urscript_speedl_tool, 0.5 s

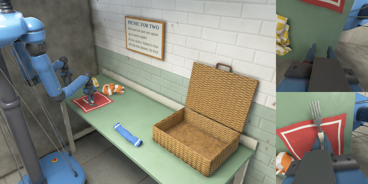R -417 893 1555, 0 100 -1, -78 0 -62, 17. L -668 840 1788, 0 100 0, -76 0 -66, 40. Base. Camera 1772, -1 47 88, 100 3 0

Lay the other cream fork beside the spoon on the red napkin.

speedl(in_tool([-0.134, 0.009, 0.023, 0.01, 0.01, -0.09]), a=5) # right
rq_move(216) # right
speedl(in_tool([0.000, 0.000, 0.000, 0.00, 0.00, 0.00]), a=5) # left
rq_move(147) # left
set_base([0.000, 0.000, 0.000])
